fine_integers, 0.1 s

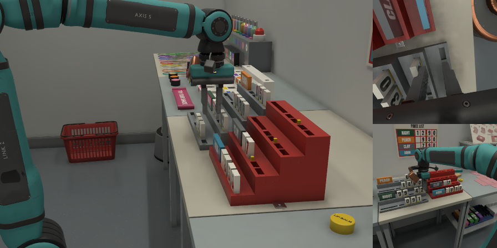R 468 269 112, 0 -1 -100, -95 -30 0, 26. Camera 624 -823 432, -19 93 -31, 98 20 -1
46795,26912,11194,25297,-18537,90,2578

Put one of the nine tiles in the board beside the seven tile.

43827,32111,9687,25342,-18563,-16,2578
